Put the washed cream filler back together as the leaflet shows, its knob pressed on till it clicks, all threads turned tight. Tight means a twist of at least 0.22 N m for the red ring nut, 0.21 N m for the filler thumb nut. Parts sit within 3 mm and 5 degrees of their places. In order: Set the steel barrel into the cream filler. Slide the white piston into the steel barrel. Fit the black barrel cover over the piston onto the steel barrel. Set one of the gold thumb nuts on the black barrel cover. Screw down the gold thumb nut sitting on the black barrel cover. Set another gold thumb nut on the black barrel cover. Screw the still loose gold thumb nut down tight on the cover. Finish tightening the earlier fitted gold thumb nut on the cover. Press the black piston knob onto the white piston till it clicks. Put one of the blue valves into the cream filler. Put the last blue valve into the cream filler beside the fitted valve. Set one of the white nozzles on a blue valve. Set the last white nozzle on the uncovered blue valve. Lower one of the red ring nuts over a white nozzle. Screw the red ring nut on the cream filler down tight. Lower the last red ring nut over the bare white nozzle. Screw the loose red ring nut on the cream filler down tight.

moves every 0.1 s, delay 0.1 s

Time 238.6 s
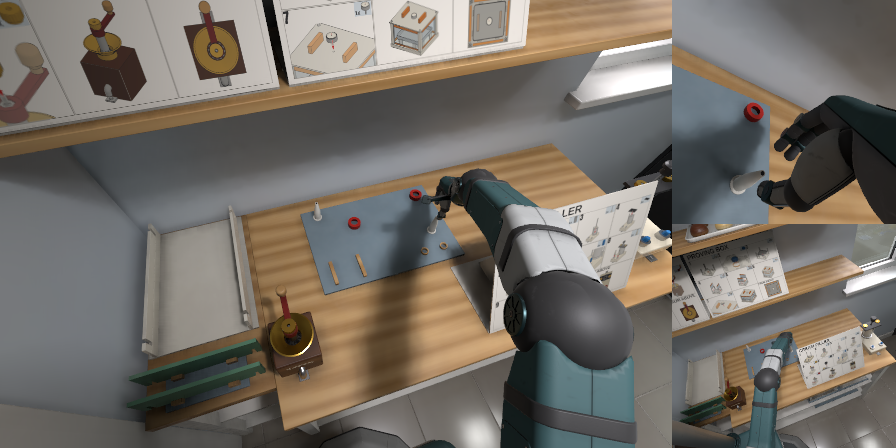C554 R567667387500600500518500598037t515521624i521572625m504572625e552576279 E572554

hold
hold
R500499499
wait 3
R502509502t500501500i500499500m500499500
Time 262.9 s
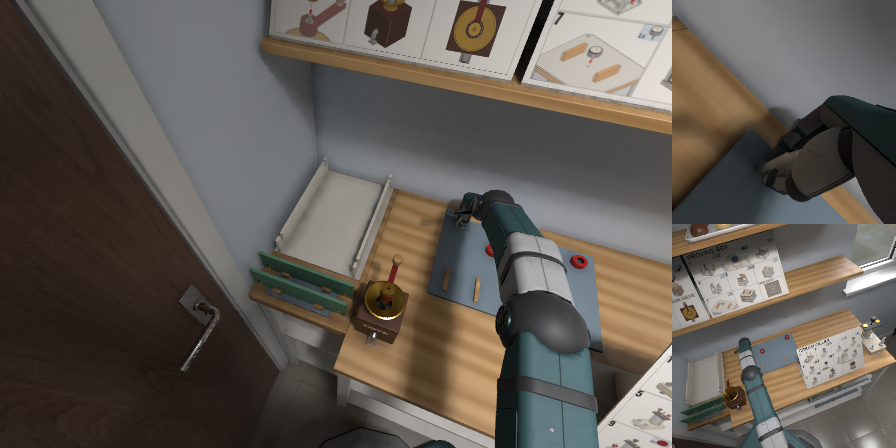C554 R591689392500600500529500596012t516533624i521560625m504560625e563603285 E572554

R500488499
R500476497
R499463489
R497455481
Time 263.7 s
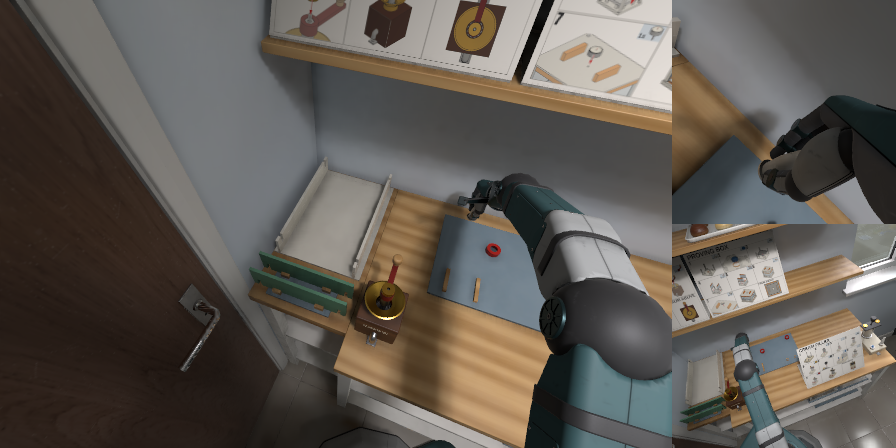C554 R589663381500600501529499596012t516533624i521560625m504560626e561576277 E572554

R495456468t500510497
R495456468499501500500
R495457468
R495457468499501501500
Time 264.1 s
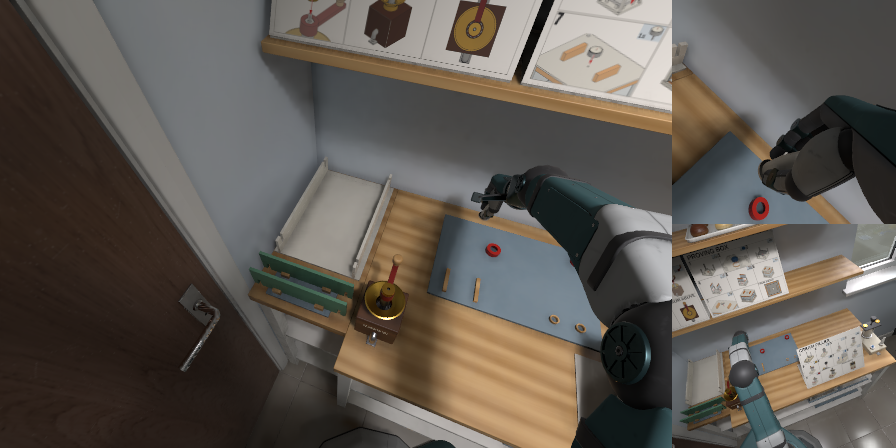C554 R587645368500600502530498595012t516533624i521559625m504560625e558558264 E572554

R495457467
R495456467499501500500
R495457468499501500500
R496460470
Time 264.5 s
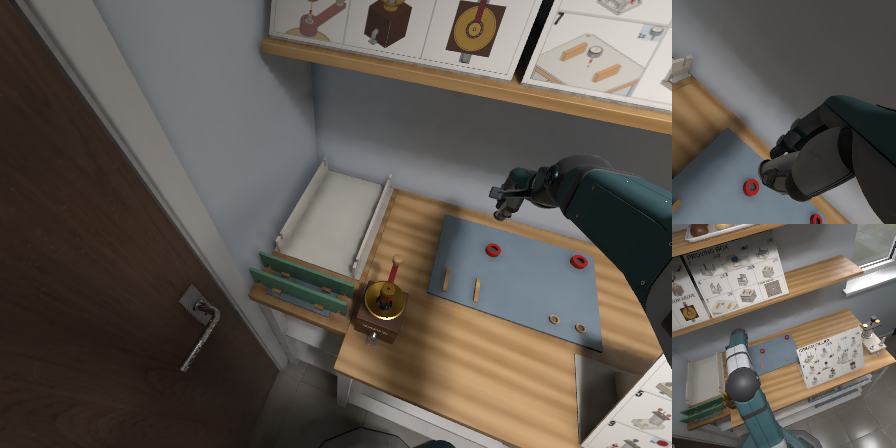C554 R584625353500600501532498595012t516533624i521559625m504560625e553542245 E572554

R497467475
R498476482
R499487491499501501500
hold
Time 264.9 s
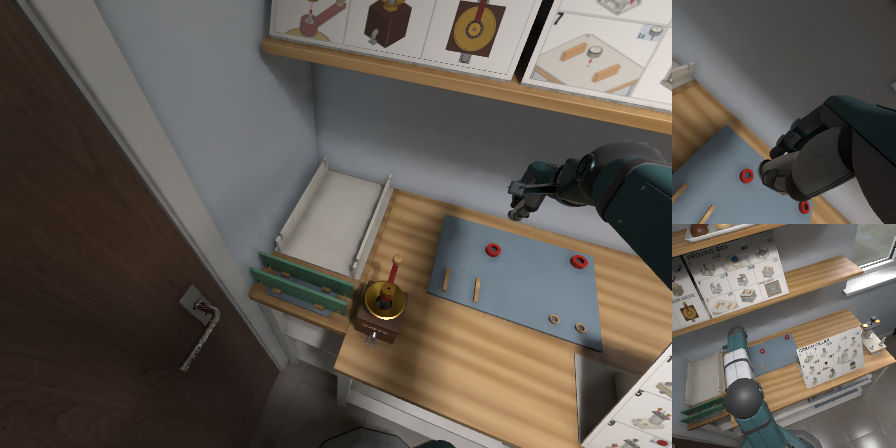C554 R583615346501600501532499595012t516533624i521559625m504560625e550537237 E572554

hold
hold
Rm500494497
B500500494
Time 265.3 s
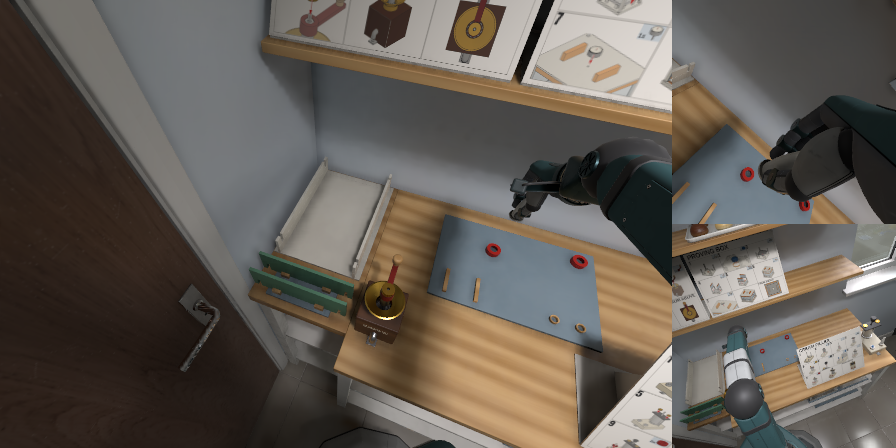C554 R583615345500600500533500594012t516533624i521559625m504560625e550537236 E572554

B500500483
B500500469
R502500499 B500500457
B500500447
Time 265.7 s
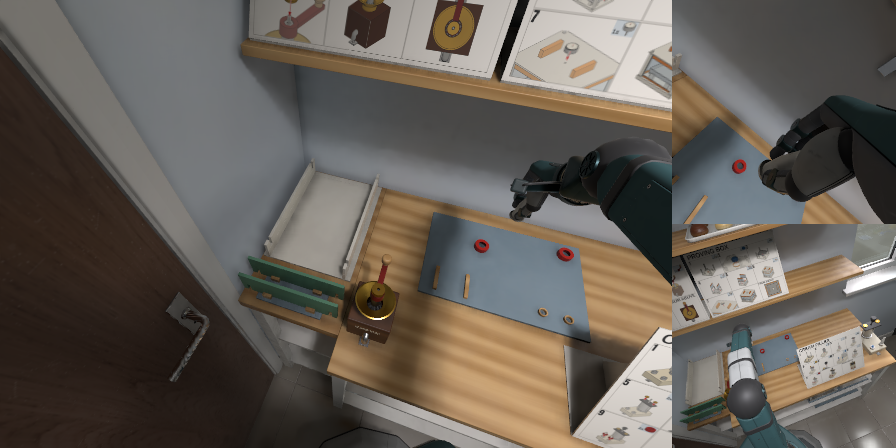C554 R583615345500600500533500594012t516533624i521559625m504559625e550537237 E572554

R501500499 B500500438
B500500429
B500500424
B500500420
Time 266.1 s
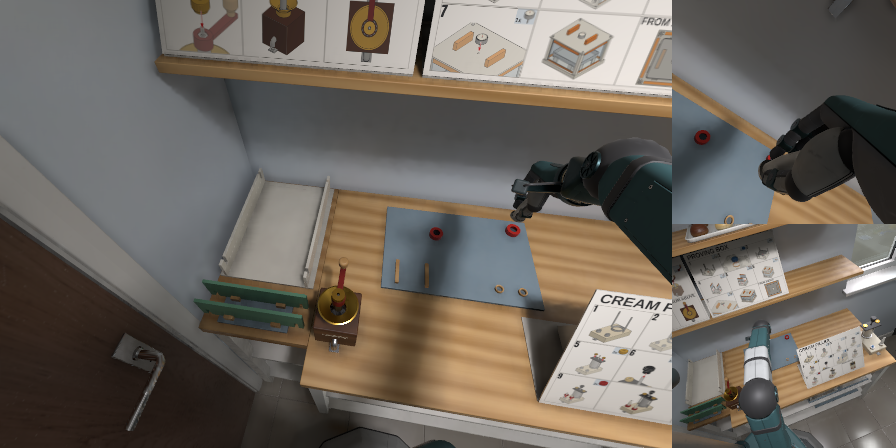C554 R584615345500600500533500594012t516533624i521559625m504559625e549537237 E572554

R501500499500500500500 B500500419
B500500419
B500500423
R500499500 B500500427
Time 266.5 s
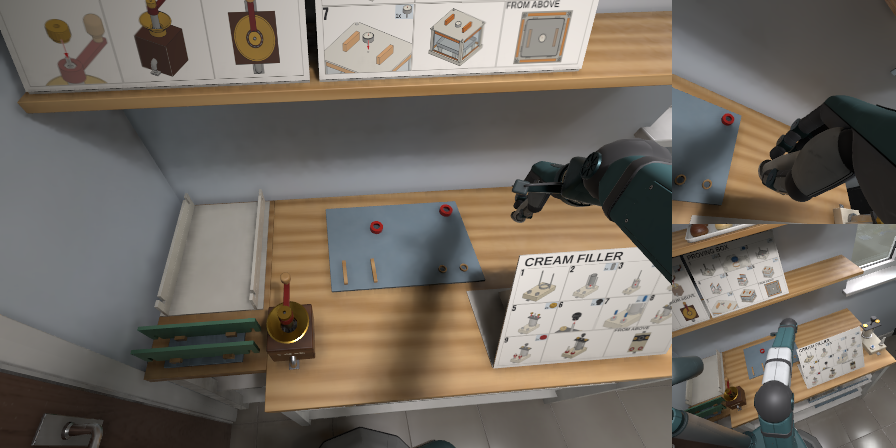C554 R584615345500600500533500594012t516533624i521559625m504559625e549537237 E572554

B500500434
B500500443
R499500500 B500500453
B500500464
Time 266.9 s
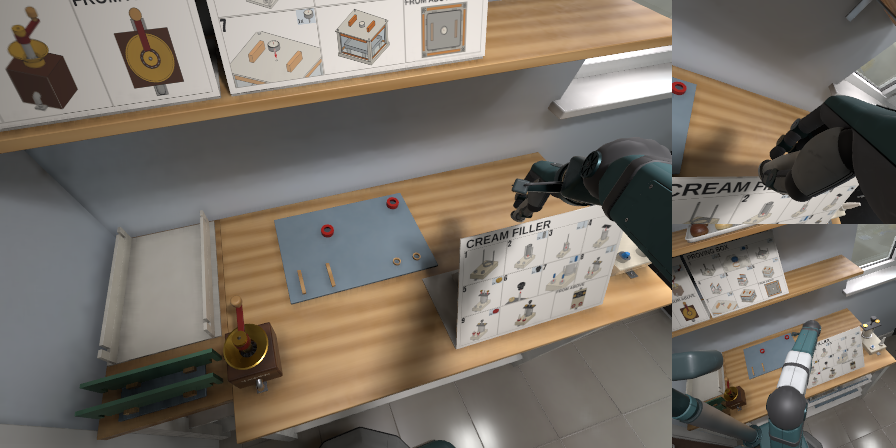C554 R584615345500600500533500594012t516533624i521559625m504559625e549537237 E572554

B500500477
R499500500 B500500489
B505500498
B514500501
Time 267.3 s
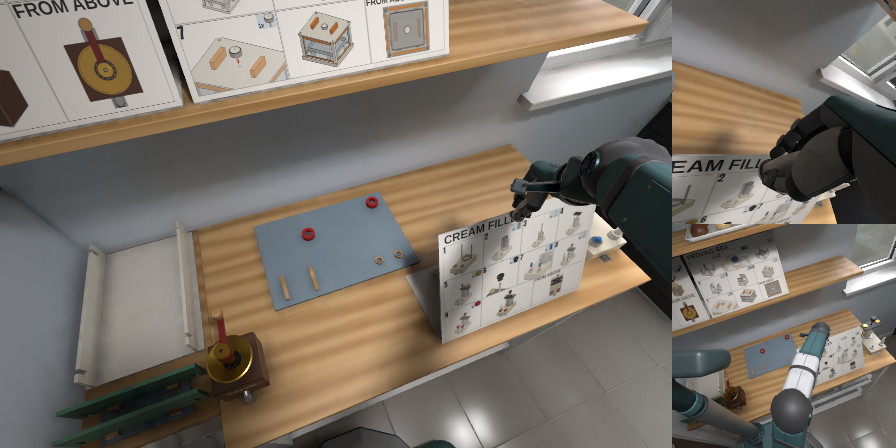C554 R583615345500600500533500594012t516533624i521559625m504559625e550537236 E572554

B525500501
Rt499509497 B535500500
B545500499
B553500499
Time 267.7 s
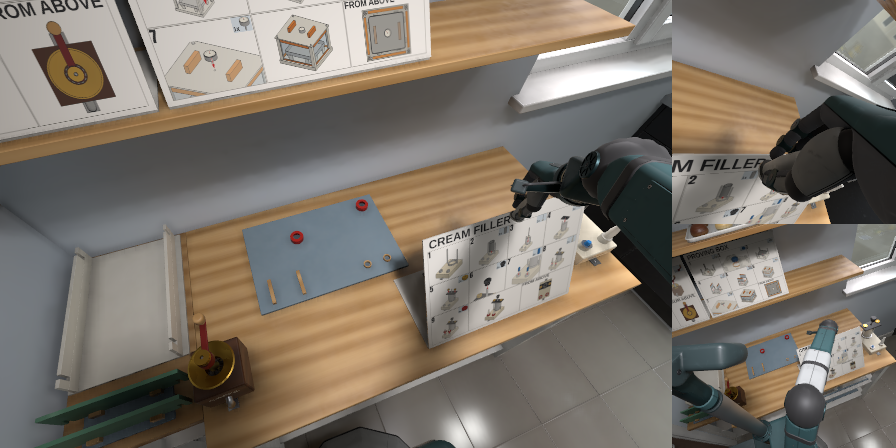C554 R584615345500600500533500594012t515532624i521559625m504559625e548537236 E572554

B560500499
B565500499
B569500498
B571500498
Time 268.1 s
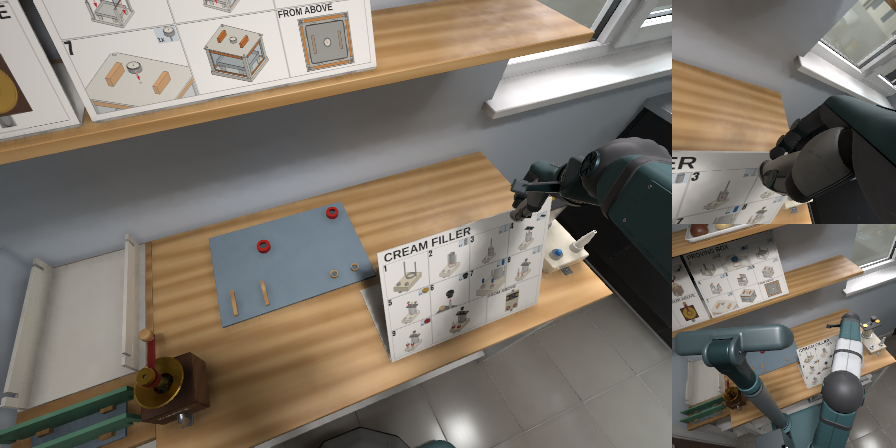C554 R583615345500600500533500594012t515532624i521559625m504559625e547537235 E572554

B570500498
B569500499
B565500499
B560500499
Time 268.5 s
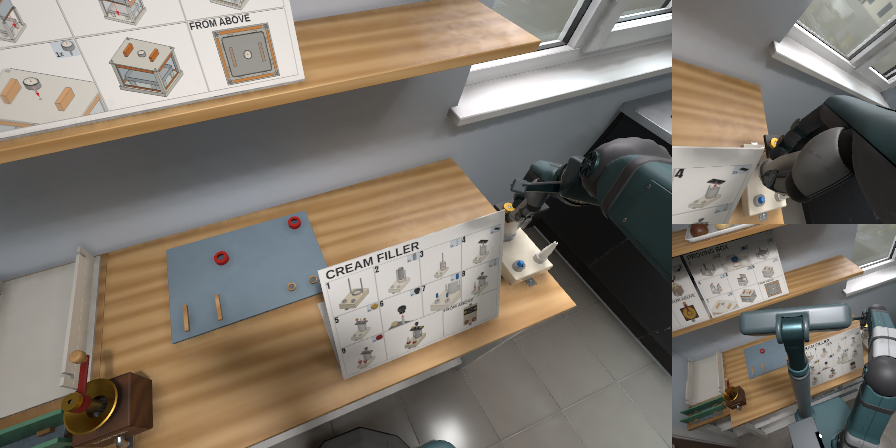C554 R583615345500600500533500594012t515532624i521559625m504559625e547537235 E572554

B553500499
B544500499
B534500499
B524500499
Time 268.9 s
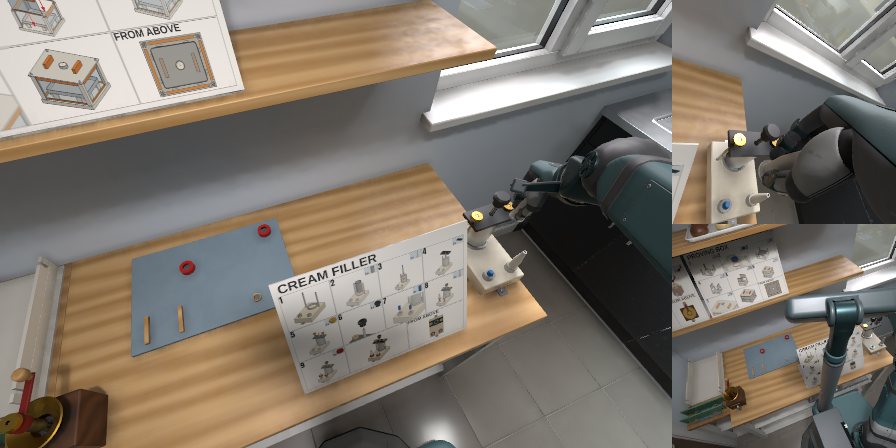C554 R583615345500600500533500594012t515532624i521559625m504559625e548537236 E572554

B514500500
hold
hold
hold
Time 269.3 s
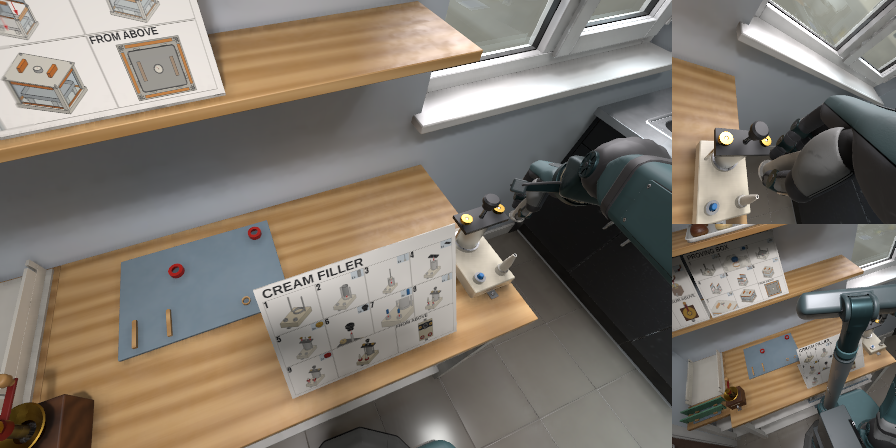C554 R583615345500600500533500594012t515532624i521559625m504559625e550537236 E572554

hold
hold
R501511499
R502523499
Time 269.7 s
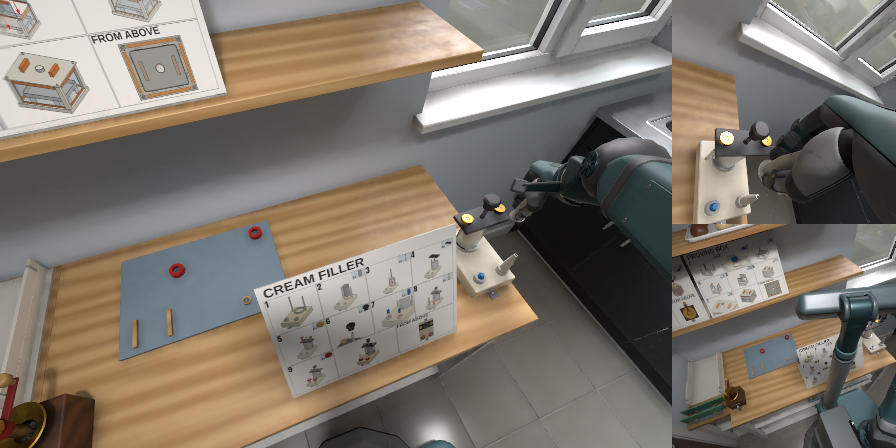C554 R584616345500600500533500594012t515532624i521559625m504559625e550537237 E572554

R505537499500501500500
R506544499
R506548498500501500500
R505549498500501500500
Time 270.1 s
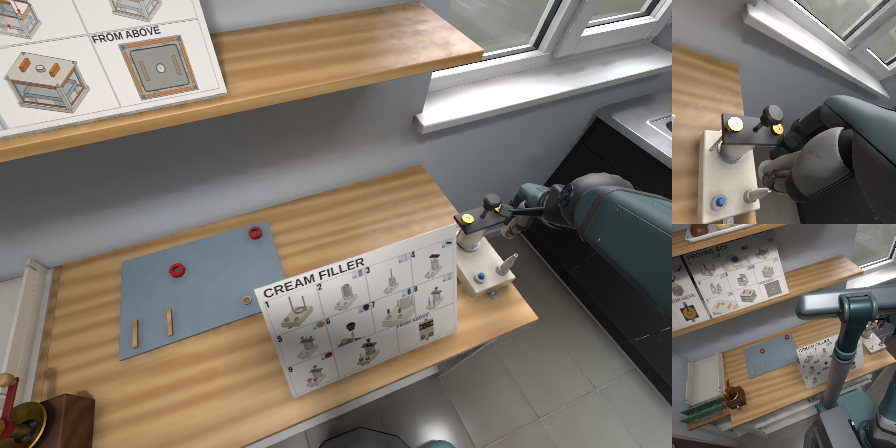C554 R585631345500600500534500594012t515532624i521559625m504559625e552539241 E572554

R506550498
R506550498500501500500
R506548498
R506546498501501500500
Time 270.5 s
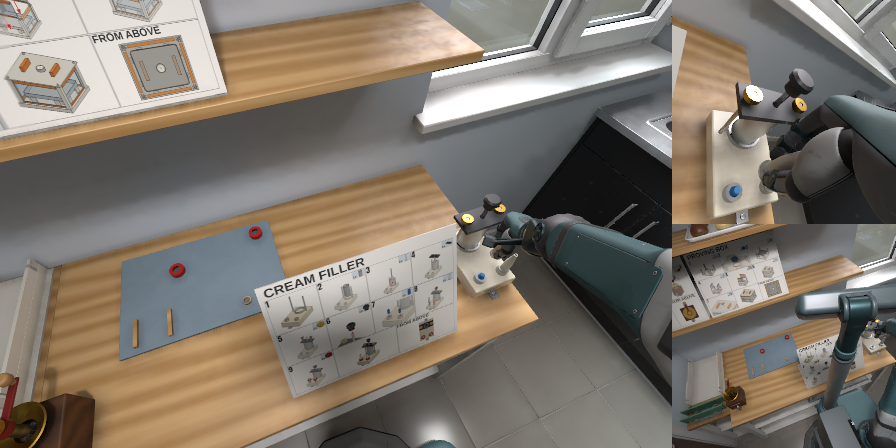C554 R587652344500600499535501594012t515532624i521559625m504559625e556545249 E572554

R505537498501501500500
R504526499
R502512499
R501504499
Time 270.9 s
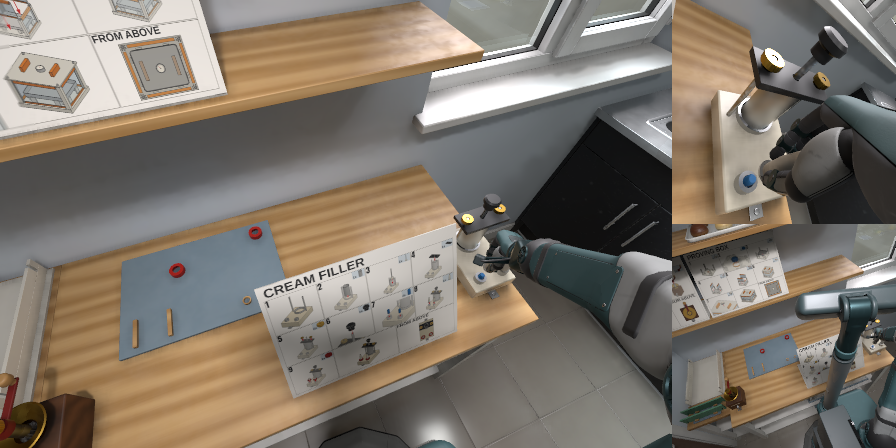C554 R589665344500600500536500593012t515532624i521559625m504559625e559551256 E572554

R500500500500500500500
hold
R500501500
R499510500
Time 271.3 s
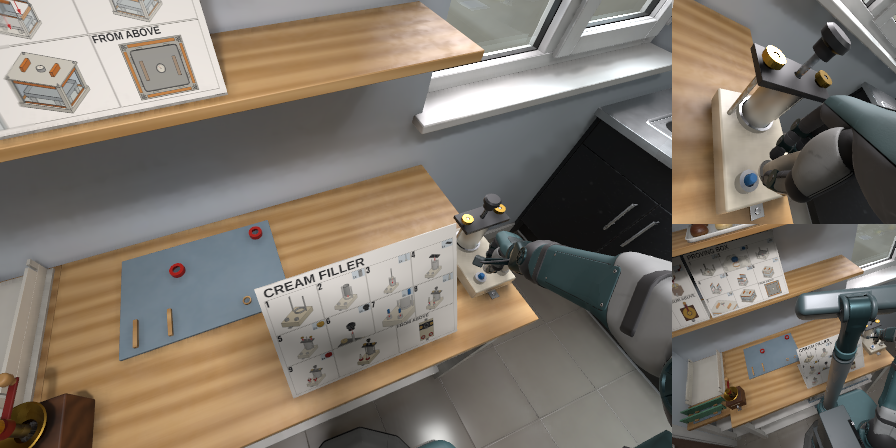C554 R589666344500600500536500593012t515532624i521559625m504559625e559551257 E572554

R499519501
R499522501
R500519500
R500515499
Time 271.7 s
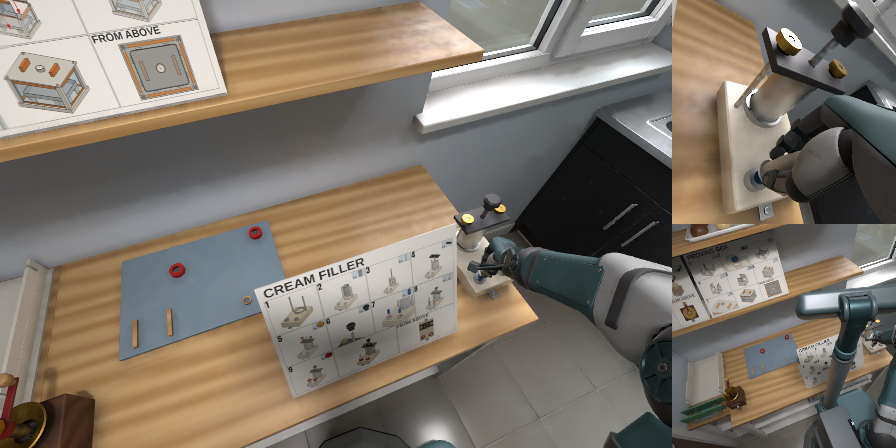C554 R589673344500600500536500593012t515532624i521559625m504559625e561555260 E572554

R500512500
R500507500
hold
hold
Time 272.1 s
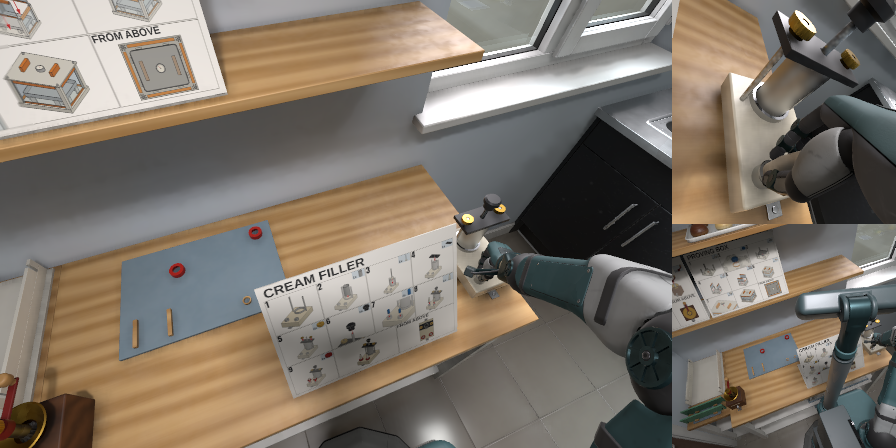C554 R589677344500600500536500593012t515532624i521559625m504559625e562557262 E572554

hold
hold
hold
Rt500507498i500497499m500496498
Rt500502500i500499500m500499500
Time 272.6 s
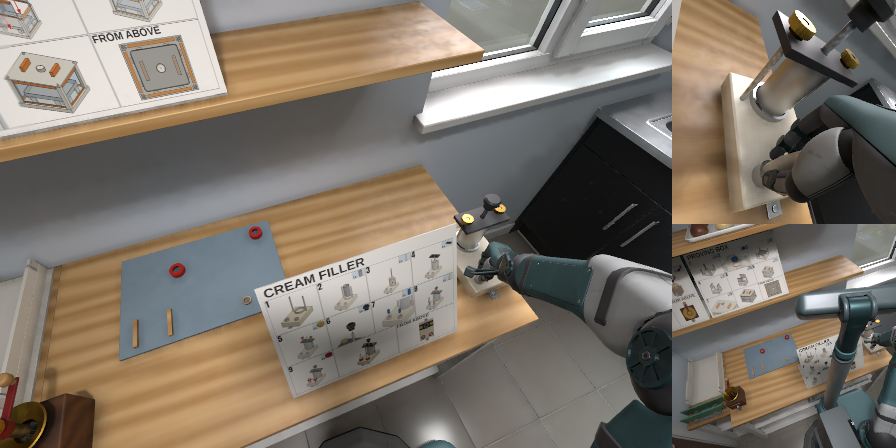C554 R589677344500600500536500593012t515532624i521559625m504559625e562557262 E572554

Rt500499500i500501500m500501500
Rt500497500i500504500m500504500
Rt500495500i500507500m500507500
Rt500481500i500519500m500520500
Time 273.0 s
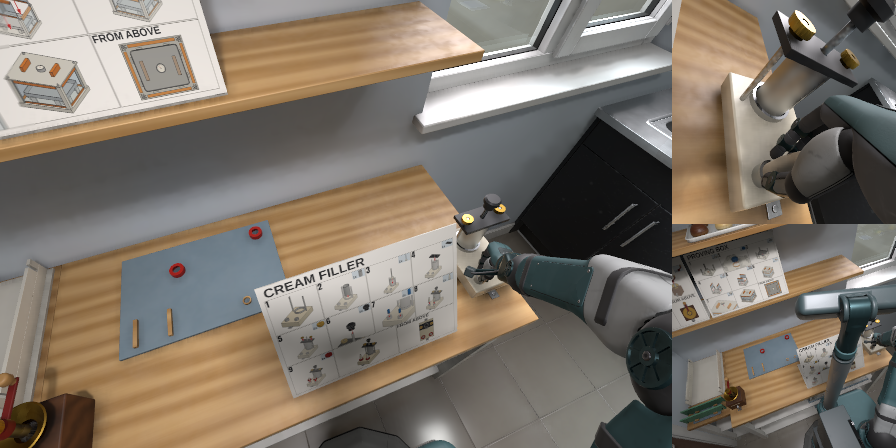C554 R589677344500600500536500593017t515530624i521561625m504562625e562557262 E572554

Rt500483500i500519500m500519500
hold
hold
hold
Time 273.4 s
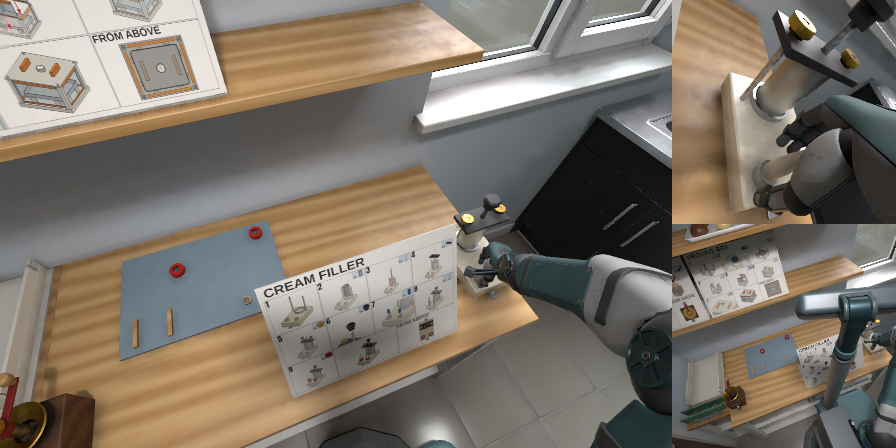C554 R589677344500600500536500593053t515513624i521581625m503581625e562557262 E572554

hold
Rm501500500
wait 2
R500497500
R500487500
R500476500
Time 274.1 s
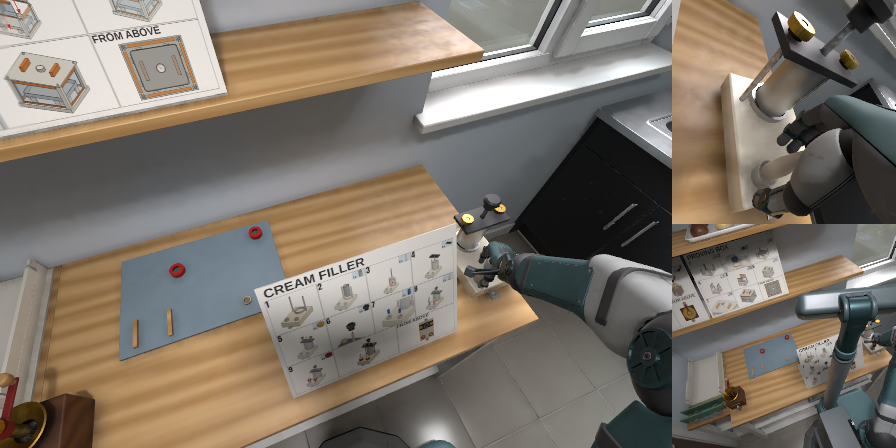C554 R589676344500600500536500593055t515512624i521581625m504582625e561557262 E572554

R500467500
R500462500
R500463503
R499465506500499500500
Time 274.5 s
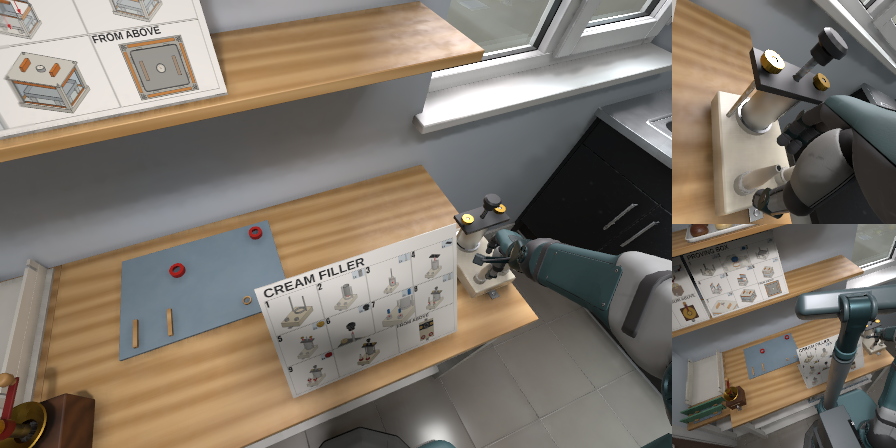C554 R589663344500600500536500593055t515512624i521581625m504582625e559551256 E572554

R499461510
R499454513500499500500
R498451515500499500500
R498451516500498500500
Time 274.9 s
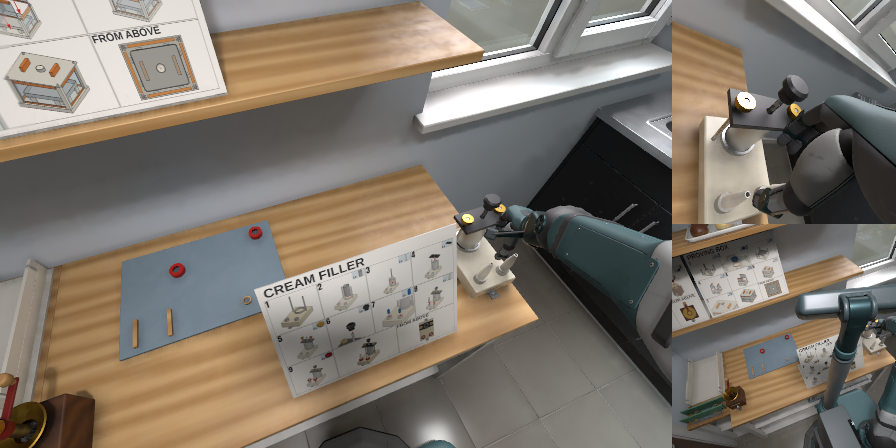C554 R589643349500600500535500594055t515512624i521581625m504582625e556545250 E572554

R498452517
R498456516500499500500
R498465512500499500500
R498475508
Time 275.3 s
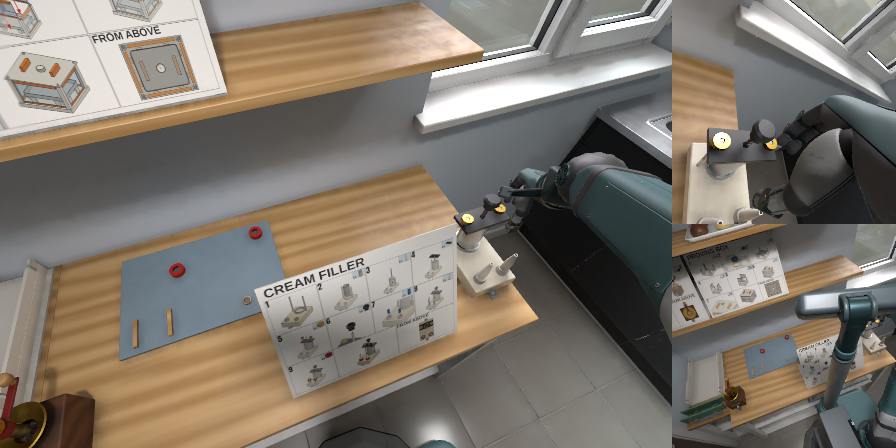C554 R588626355500600500533500594055t515512624i521581625m504582625e554544248 E572554

R499487504
hold
hold
hold
hold
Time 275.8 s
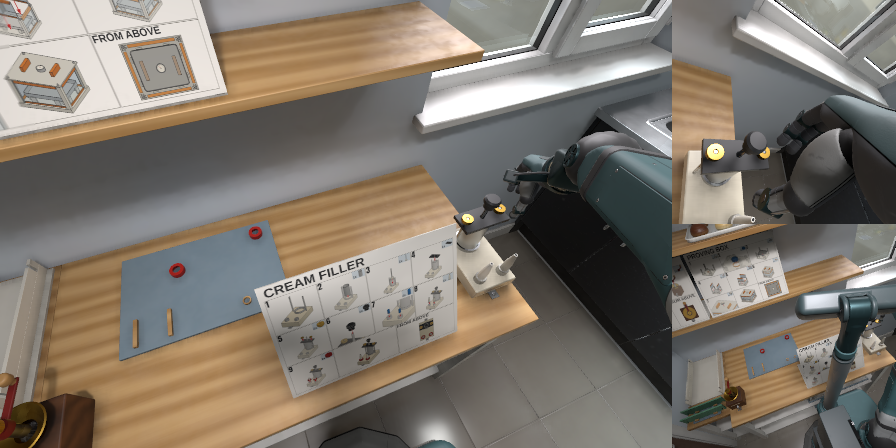C554 R588622357500600500533500594055t515512624i521581625m504582625e554544248 E572554

hold
R501501500
hold
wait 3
B501500506
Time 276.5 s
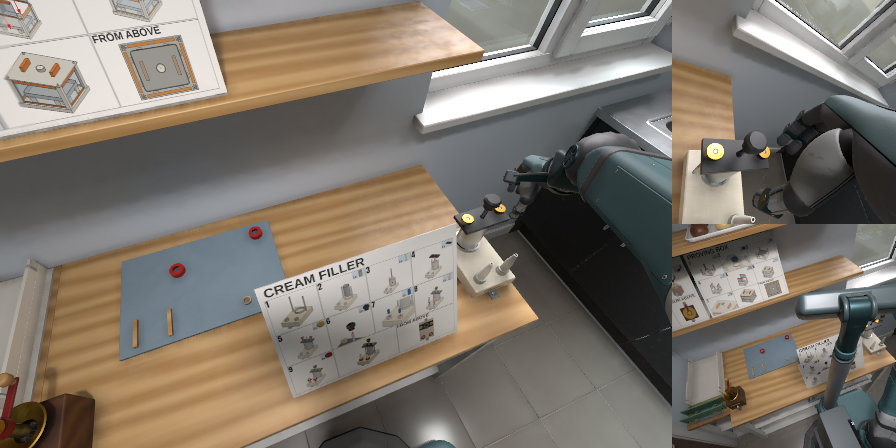C554 R588622357500600500533500594055t515512624i521581625m504582625e554544248 E572554

B501500517
B502500530
R498500501 B503500540
B504500550
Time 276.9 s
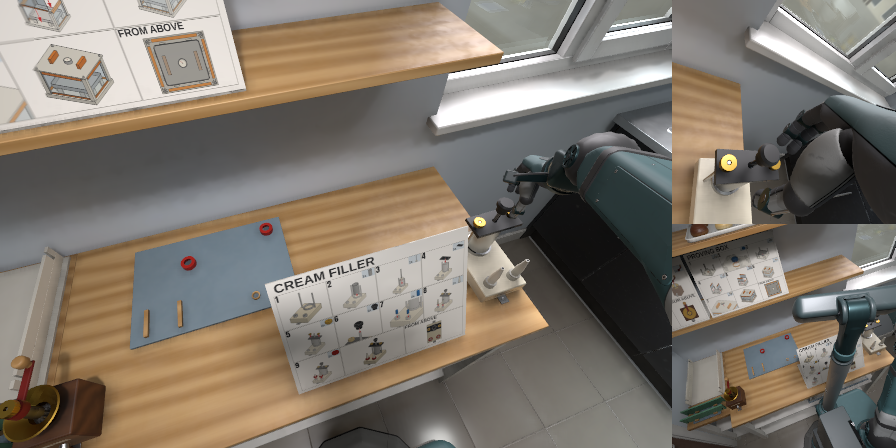C554 R588622357500600500533500594055t515512624i521581625m504582625e555544248 E572554

B504500560
R499499500 B505500568
B506500573
B506500578
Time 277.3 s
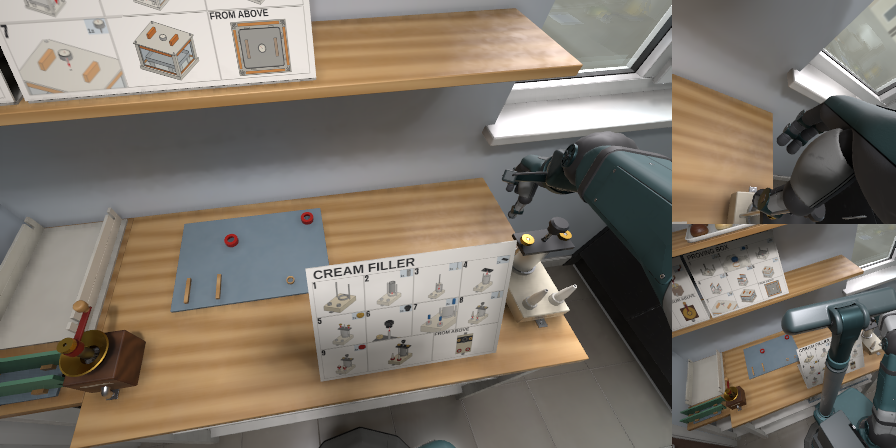C554 R587622357500600500533500595055t515512624i521581625m504582625e555544247 E572554

B506500582
R499500500 B506500583
B506500583
B506500581
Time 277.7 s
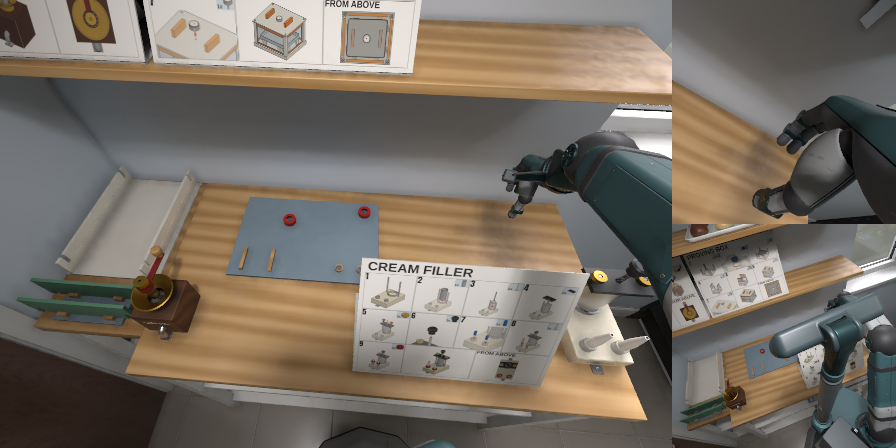C554 R587622357500600500533500595055t515512624i521581625m504582625e555544247 E572554

B506500577
B505500572
B505500565
R500500499 B504500556
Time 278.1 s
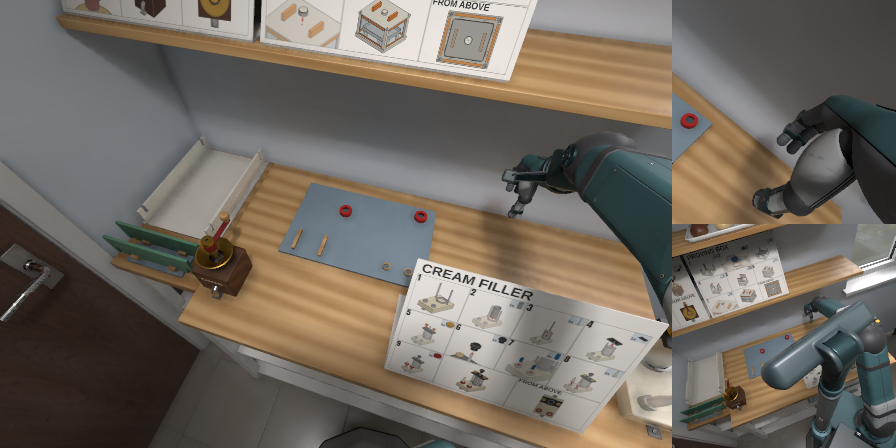C554 R587622357500600500533500595055t515512624i521581625m504582625e554544248 E572554

R501500499500500500500 B504500547
B503500536
B502500524
R501500500 B501500512
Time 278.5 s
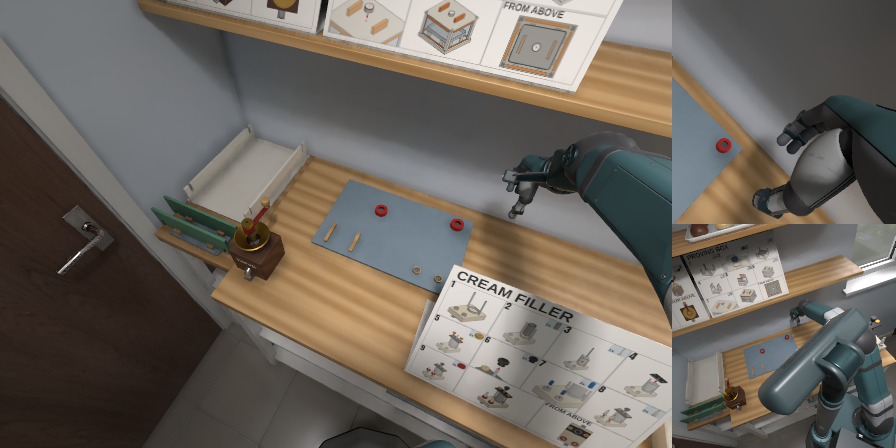C554 R587622357500600500533500595055t515512624i521581625m504582625e554544248 E572554

R501499499
hold
hold
R500500500
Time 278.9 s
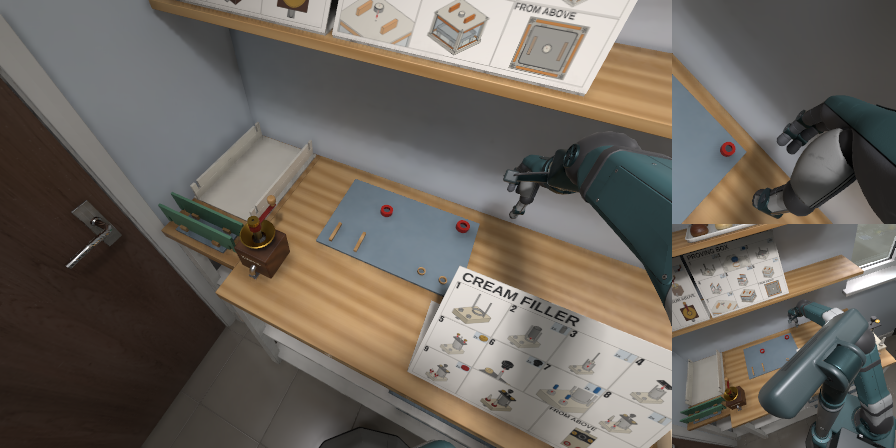C554 R588622357500600500533500594055t515512624i521581625m504582625e554544248 E572554

hold
hold
hold
hold
R501510506
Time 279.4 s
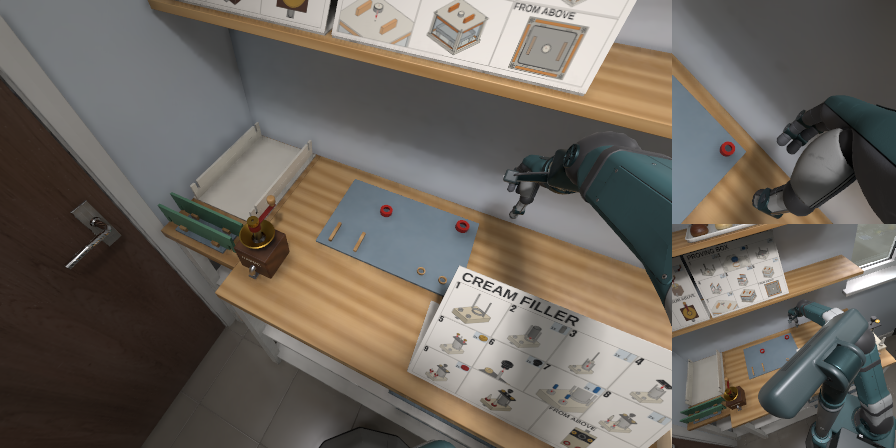C554 R588622357500600500533500594055t515512624i521581625m504582625e554544248 E572554

R501521512
R502534520500499500500
R502540524
R502544525500499500500
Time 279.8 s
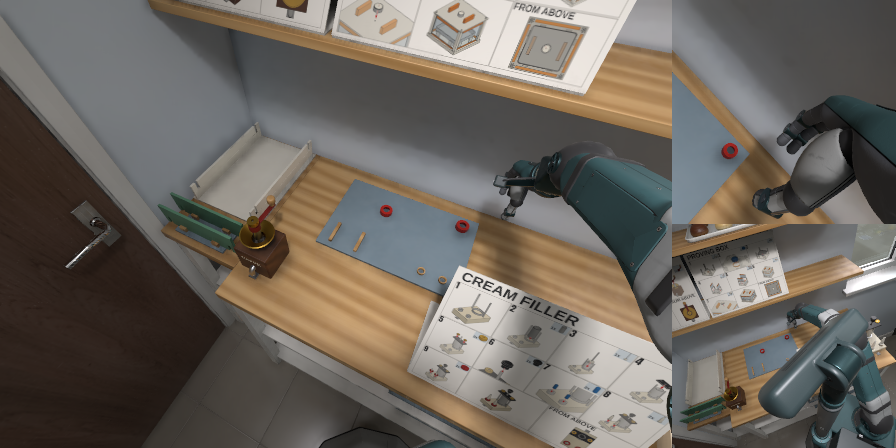C554 R588632363500600500532500595055t515512624i521581625m504582625e556548254 E572554

R502545525
R502545526501499500500
R502545526
R502544526501499499500
